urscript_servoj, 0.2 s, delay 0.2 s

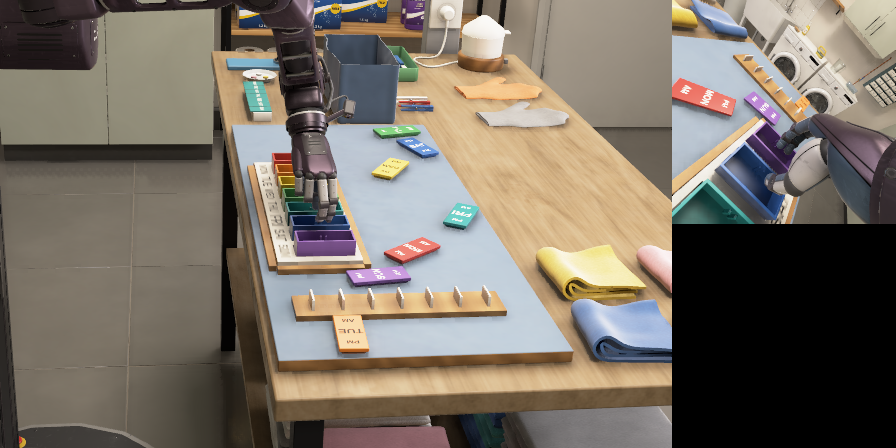R joints 104 22 -144 103 80 -75 164, 464 -204 89, 0 0 -100, 12 -99 0, 34, tips 13 16 104, 20 63 105, 5 63 105, -8 34 55, -18 33 49. Torso joints 745. Base. Camera 219 -1770 773, 16 90 -41, 99 -15 5
servoj([1.8143, 0.3871, -2.5102, 1.7967, 1.3896, -1.3159, 2.8566])
rq_move(146)
set_thumb([0.013, 0.016, 0.104])
set_index([0.020, 0.063, 0.105])
set_middle([0.005, 0.063, 0.105])
set_ring([-0.008, 0.034, 0.055])
set_little([-0.018, 0.033, 0.049])
set_torso([0.745])
set_base([0.000, 0.000, 0.0000])

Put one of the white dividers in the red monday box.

servoj([1.8583, 0.7523, -2.5745, 2.0387, 0.8373, -1.2324, 2.5038])
rq_move(180)
set_thumb([0.013, 0.021, 0.104])
set_index([0.020, 0.056, 0.105])
set_middle([0.005, 0.058, 0.105])
set_ring([-0.008, 0.034, 0.056])
set_little([-0.018, 0.033, 0.051])
set_torso([0.746])
set_base([0.000, 0.000, -0.0003])
